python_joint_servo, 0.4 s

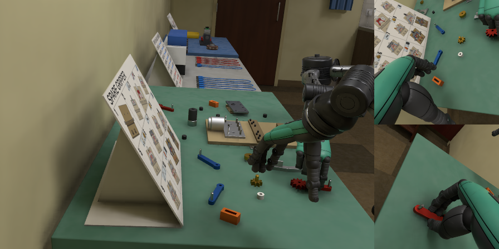R joints 92 39 -86 117 82 -54 0, 420 38 17, 0 0 -100, 22 98 0, 9, tips 15 34 125, 24 57 126, 7 58 125, -10 42 57, -22 41 51. L joints 77 58 -44 94 97 -82 -30, 553 243 132, 0 -1 -100, -49 87 -1, 96, tips 15 12 123, 21 -106 124, 4 -106 125, -13 -107 122, -28 -104 102. Torso joints 179. Base. Camera 751 840 446, -2 -94 -35, -100 0 5
right.servo_j([1.605, 0.678, -1.506, 2.036, 1.430, -0.943, 0.001])
right.gripper.move(0.009)
right.move_thumb(0.015, 0.034, 0.125)
right.move_index(0.024, 0.057, 0.126)
right.move_middle(0.007, 0.058, 0.125)
right.move_ring(-0.010, 0.042, 0.057)
right.move_little(-0.022, 0.041, 0.051)
left.servo_j([1.340, 1.011, -0.767, 1.636, 1.692, -1.439, -0.518])
left.gripper.move(0.096)
left.move_thumb(0.015, 0.012, 0.123)
left.move_index(0.021, -0.106, 0.124)
left.move_middle(0.004, -0.106, 0.125)
left.move_ring(-0.013, -0.107, 0.122)
left.move_little(-0.028, -0.104, 0.102)
torso.move(0.179)
base.move(0.000, 0.000, 0.000)

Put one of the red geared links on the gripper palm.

right.servo_j([1.672, 0.678, -1.468, 2.041, 1.510, -0.990, 0.007])
right.gripper.move(0.000)
right.move_thumb(0.016, 0.048, 0.120)
right.move_index(0.022, 0.050, 0.123)
right.move_middle(0.006, 0.053, 0.122)
right.move_ring(-0.011, 0.043, 0.056)
right.move_little(-0.021, 0.041, 0.051)
left.servo_j([1.337, 1.011, -0.769, 1.635, 1.691, -1.436, -0.521])
torso.move(0.180)
